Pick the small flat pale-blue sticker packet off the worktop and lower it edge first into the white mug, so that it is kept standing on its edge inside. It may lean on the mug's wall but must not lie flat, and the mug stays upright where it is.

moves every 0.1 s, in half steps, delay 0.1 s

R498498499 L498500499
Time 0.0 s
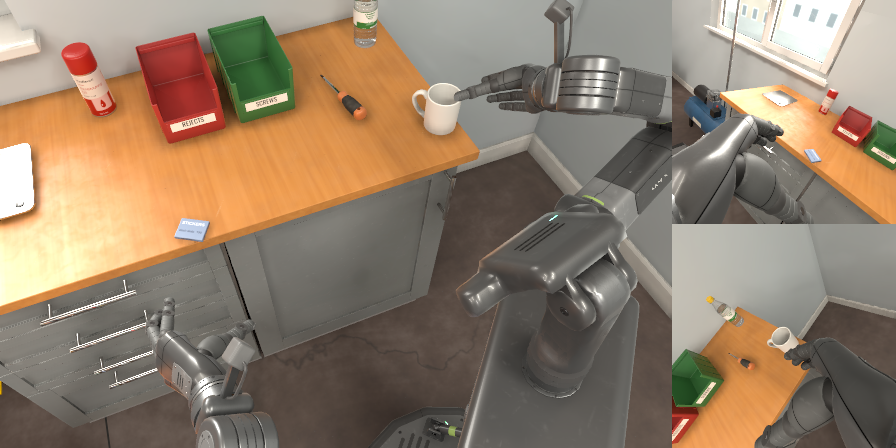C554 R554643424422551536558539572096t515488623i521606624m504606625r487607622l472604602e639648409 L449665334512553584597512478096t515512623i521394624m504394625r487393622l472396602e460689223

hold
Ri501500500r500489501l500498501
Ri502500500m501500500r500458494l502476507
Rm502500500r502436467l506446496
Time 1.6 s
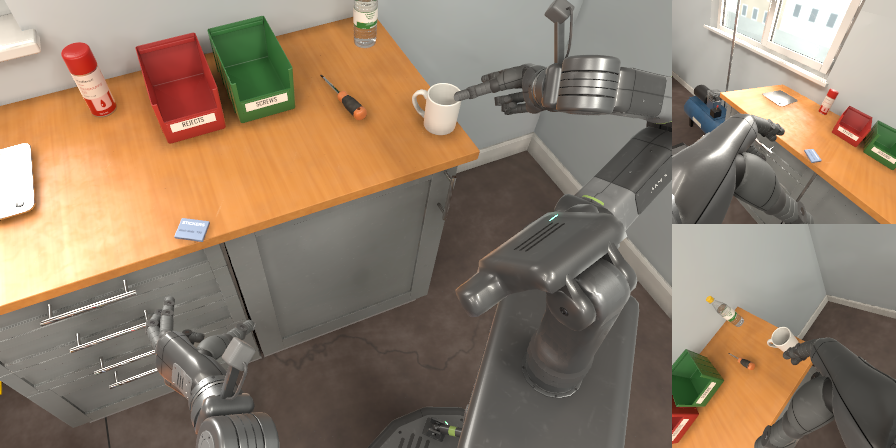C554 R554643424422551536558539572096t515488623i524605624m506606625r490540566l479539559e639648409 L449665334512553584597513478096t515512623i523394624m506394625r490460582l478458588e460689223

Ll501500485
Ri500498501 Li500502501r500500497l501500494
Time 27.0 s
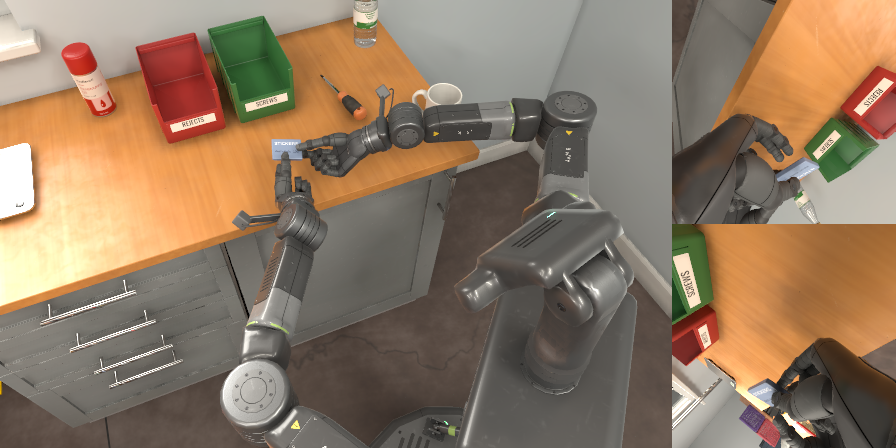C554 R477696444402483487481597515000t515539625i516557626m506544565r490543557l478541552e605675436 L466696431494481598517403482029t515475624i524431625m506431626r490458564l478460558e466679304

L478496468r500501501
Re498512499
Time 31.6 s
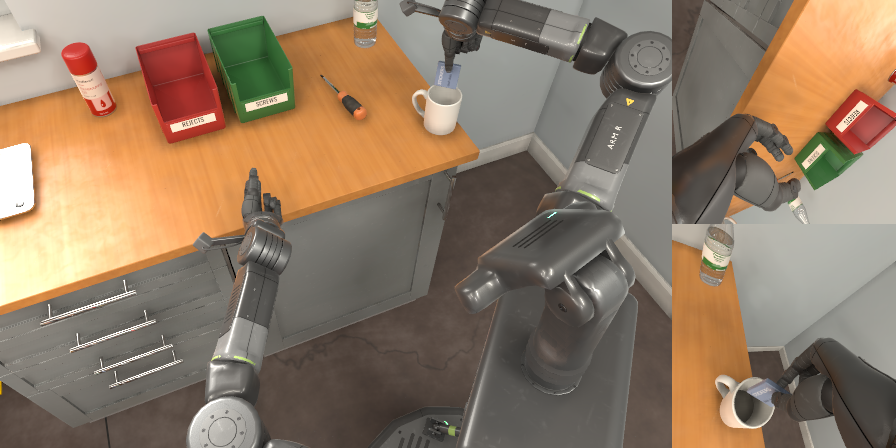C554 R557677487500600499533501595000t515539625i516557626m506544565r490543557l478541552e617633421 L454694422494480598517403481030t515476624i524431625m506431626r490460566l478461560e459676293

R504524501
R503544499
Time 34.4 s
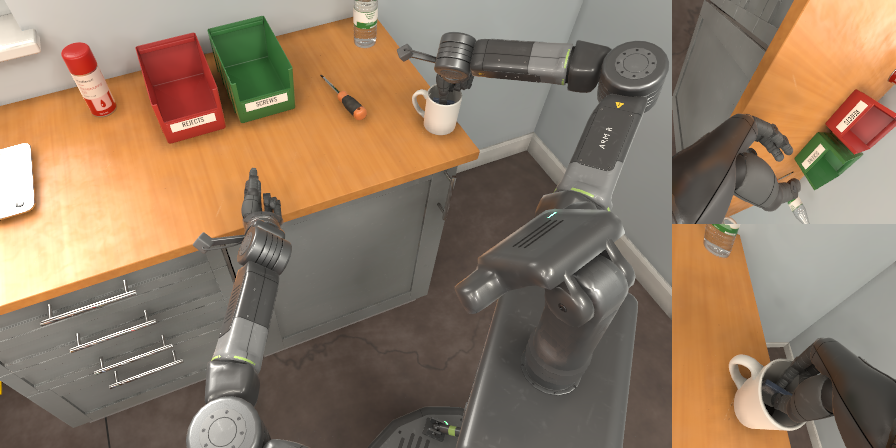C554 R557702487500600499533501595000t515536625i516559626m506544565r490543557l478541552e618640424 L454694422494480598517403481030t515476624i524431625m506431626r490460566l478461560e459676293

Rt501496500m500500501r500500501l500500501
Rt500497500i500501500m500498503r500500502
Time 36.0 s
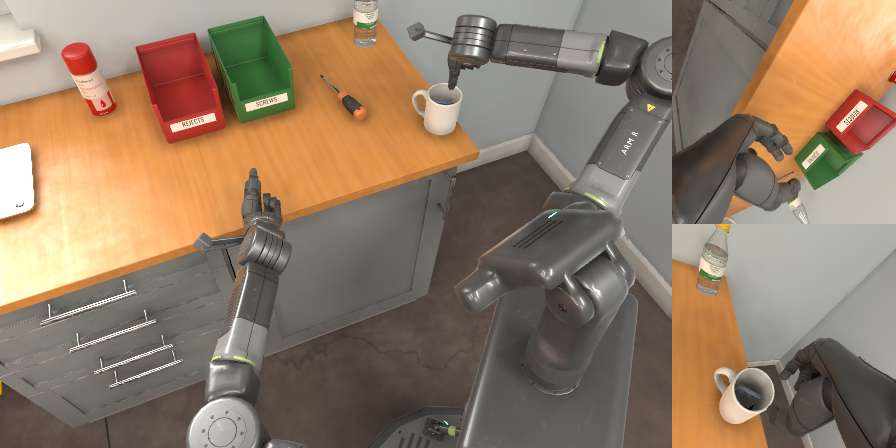C554 R559676476497598521533482593022t515522624i515573625m507544574r490542564l478540558e627629410 L454694421494480598517403481030t515476624i524431625m506431626r490460566l478461560e459676293

R507474454527500504500
R504482469519500503500r500499501l501500501
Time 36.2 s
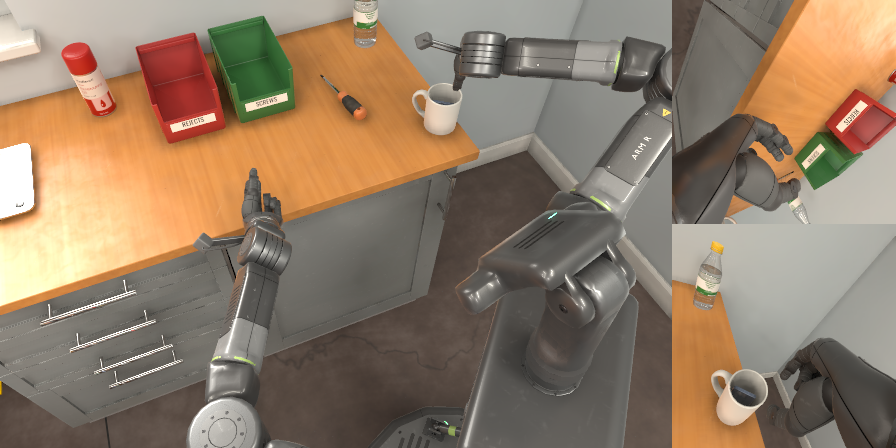C554 R560673471495595531533472590022t515521624i515573625m507544574r490541565l478540559e630628406 L454694421494480598518403481030t515476624i524431625m506431626r490460566l478461560e459676293

R502490482513500502500l501500501
R501496491
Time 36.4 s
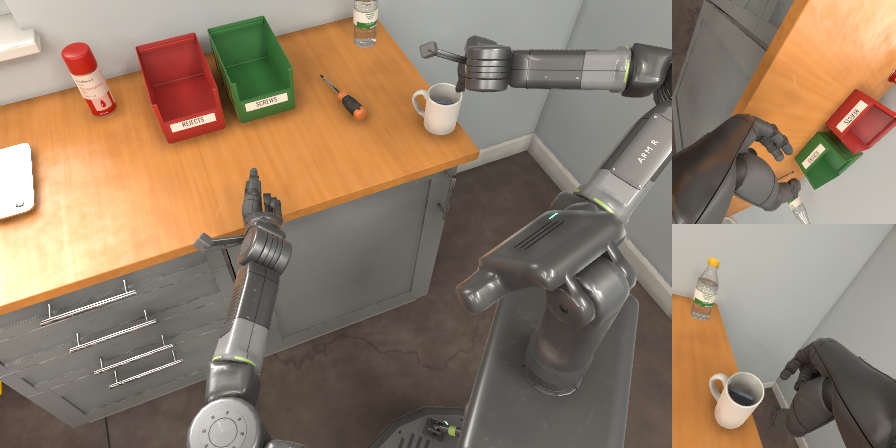C554 R561671468494593537534467588022t515521624i515573625m507544574r490541565l478540559e631627405 L454694421494480598518403481030t515476624i524431625m506431626r490460566l478461560e459676293

hold
hold
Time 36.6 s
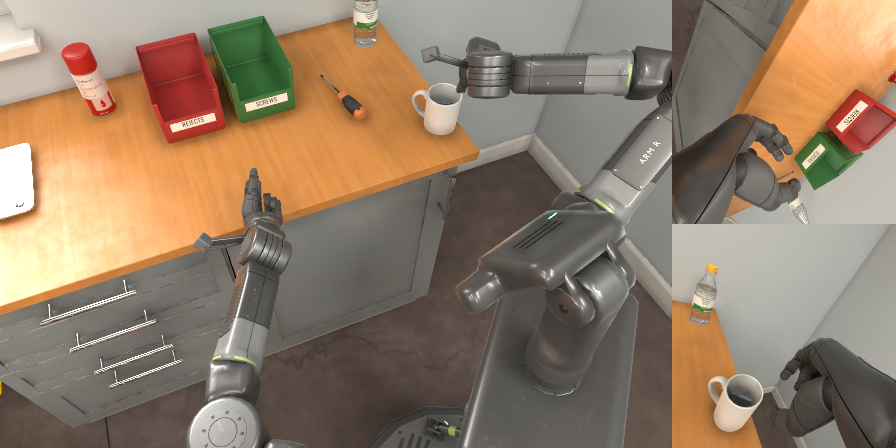C554 R561671468494592539534465587022t515521624i515573625m507544574r490540566l479539560e631627404 L454694422494480598518403481030t515476624i524431625m506431626r490460566l478461560e459676293

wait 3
R498498499
hold
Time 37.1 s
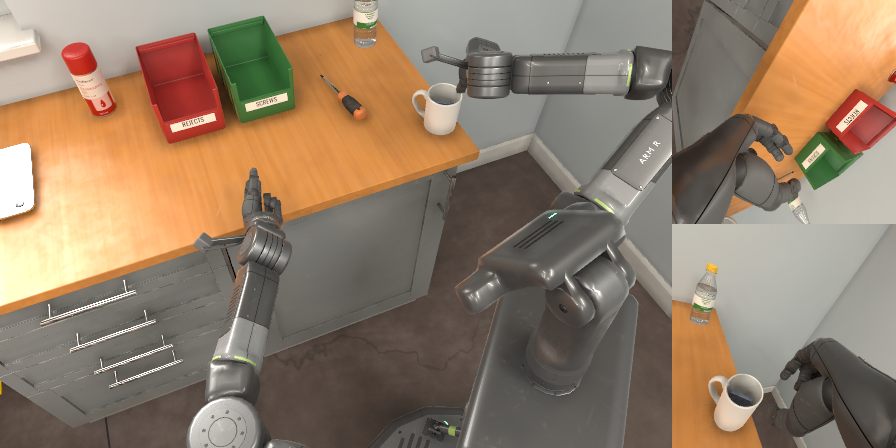C554 R561671468494592539534466588022t515521624i515573625m507544574r490540566l479539560e631627405 L454694421494480598518403481030t515476624i524431625m506431626r490460566l478461560e459676293

hold
hold
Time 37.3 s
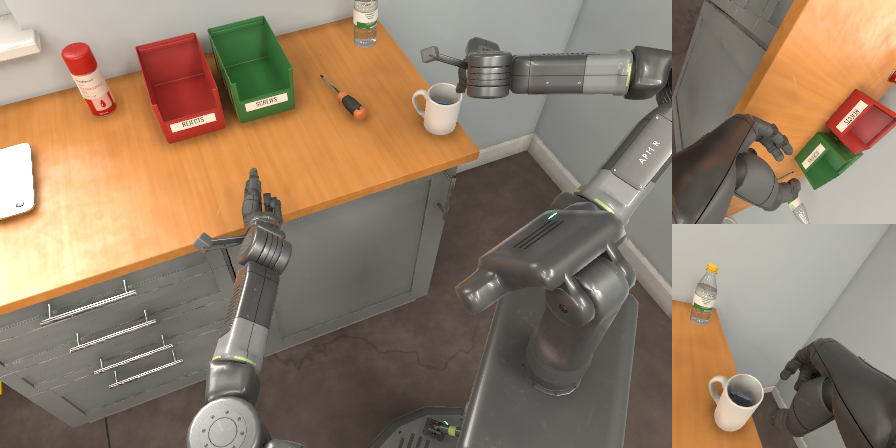C554 R560671468494592539534466588022t515521624i515573625m507544574r490540566l479539560e631627405 L454694421494480598518403481030t515476624i524431625m506431626r490460566l478461560e459676293

hold
hold
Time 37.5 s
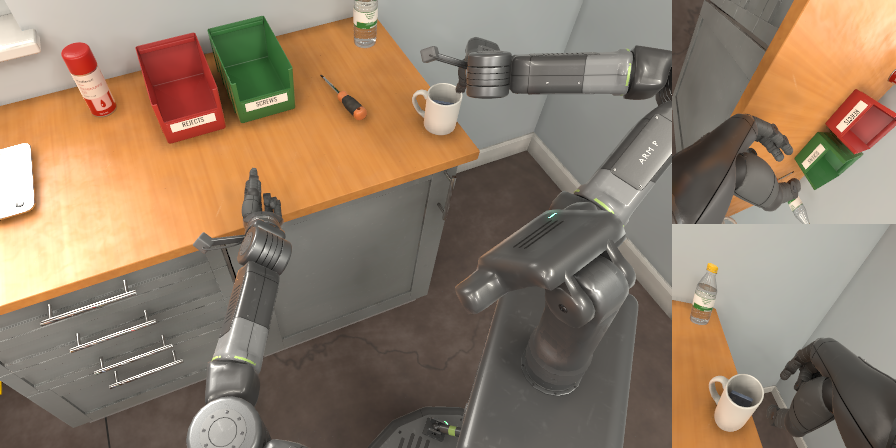C554 R560671468494592539534466588022t515521624i515573625m507544574r490540566l479539560e631627405 L454694421494480598518403481030t515476624i524431625m506431626r490460566l478461560e459676293

hold
hold
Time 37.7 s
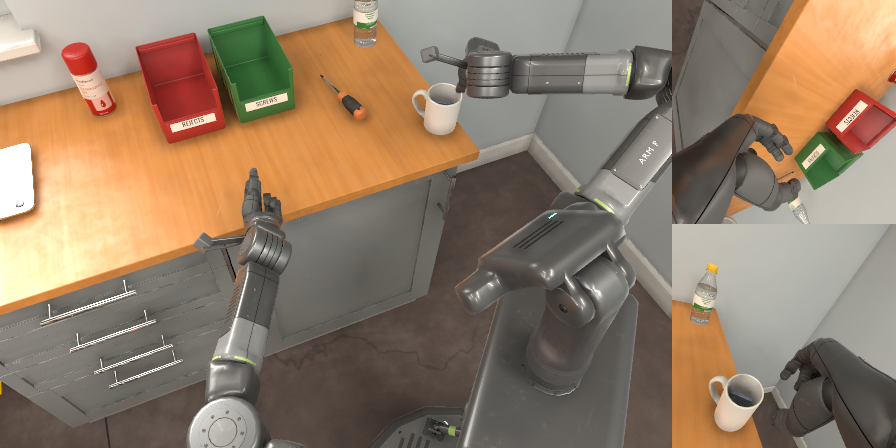C554 R560671468494592539534466588022t515521624i515573625m507544574r490540566l479539560e631627405 L454694421494480598518403481030t515476624i524431625m506431626r490460566l478461560e459676293

hold
hold
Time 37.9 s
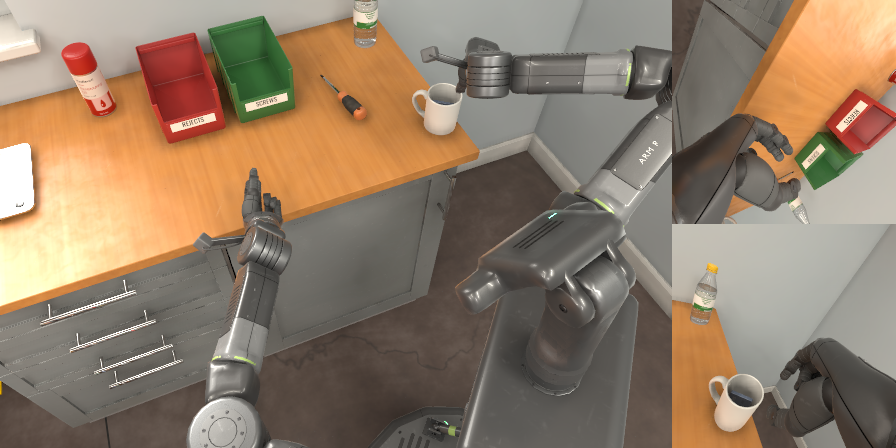C554 R560671468494592539534466588022t515521624i515573625m507544574r490540566l479539560e631627405 L454694421494480598518403481030t515476624i524431625m506431626r490460566l478461560e459676293

hold
hold
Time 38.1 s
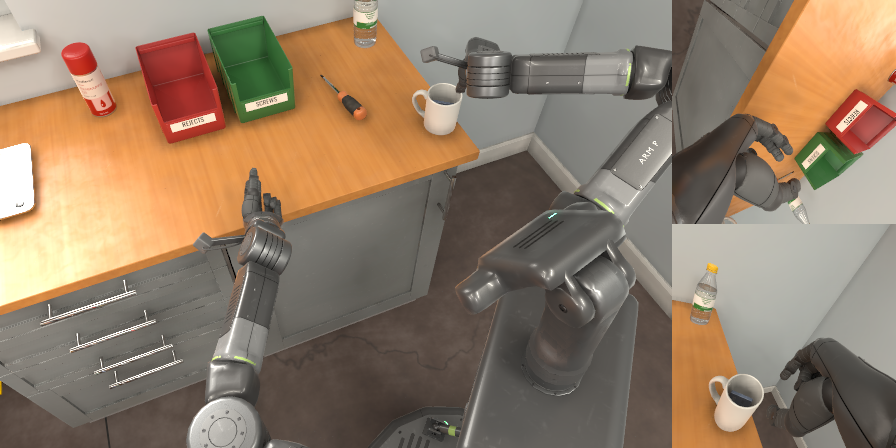C554 R560671468494592539534466588022t515521624i515573625m507544574r490540566l479539560e631627405 L454694421494480598518403481030t515476624i524431625m506431626r490460566l478461560e459676293

done
